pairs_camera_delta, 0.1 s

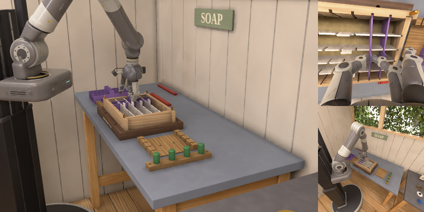R -131 -42 1658, -3 91 42, -39 -40 83, 0, tips 0 -13 175, 30 101 174, 0 9 178, -30 101 174. Base. Camera 575, -2 -95 -31

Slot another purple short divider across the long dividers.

position x=-1 y=-1 z=-1 rotation rx=+0.0 ry=+0.0 rz=+0.1 grip=+1 thumb thumb_x=+0 thumb_y=-2 thumb_z=+0 index index_x=+0 index_y=+1 index_z=+0 middle middle_x=+0 middle_y=+1 middle_z=+0 ring ring_x=+0 ring_y=+0 ring_z=+0 | base forward=+0 left=+0 turn_left=+0.0
